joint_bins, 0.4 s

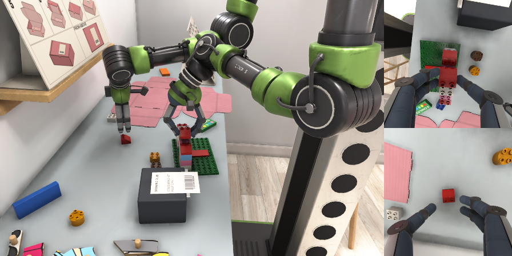R joints -25 11 74 -40 -90 -82, 510 -97 819, 0 0 -100, -31 95 0, 44, tips 0 -31 145, 12 30 147, -12 30 146. L joints -56 -16 110 -36 -79 -112, 301 1 865, -2 0 -100, 98 18 -2, 28, tips 0 23 145, 12 -23 147, -12 -23 146. Torso joints 729. Base. Camera 254 698 1281, 3 -86 -50, -100 -6 3

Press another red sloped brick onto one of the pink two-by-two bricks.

128 128 128 128 128 128 89 128 128 128 128 128 128 128 128 128 128 128 122 127 132 131 26 128 128 128 128 128 128 128 128 128 128 128 128 128
